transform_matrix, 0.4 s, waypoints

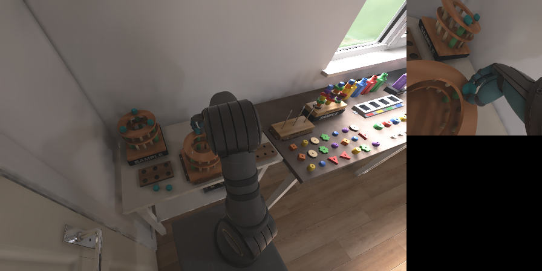R 508 -23 167, -1 0 -100, 91 42 -1, 19, tips 11 22 104, 20 55 105, 5 53 105. Base. Camera 12 132 744, 61 -22 -76, -34 -94 0
matrix: -0.419 0.908 -0.008 0.508 0.908 0.419 0.001 -0.023 0.005 -0.007 -1.000 0.167; gripper: 0.019; thumb: 0.011 0.022 0.104; index: 0.020 0.055 0.105; middle: 0.005 0.053 0.105
base: 0.000 0.000 0.000

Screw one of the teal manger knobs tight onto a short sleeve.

matrix: 0.390 0.921 -0.010 0.507 0.921 -0.390 0.006 -0.022 0.001 -0.012 -1.000 0.165; gripper: 0.004; thumb: 0.014 0.033 0.101; index: 0.018 0.048 0.104; middle: 0.005 0.050 0.104
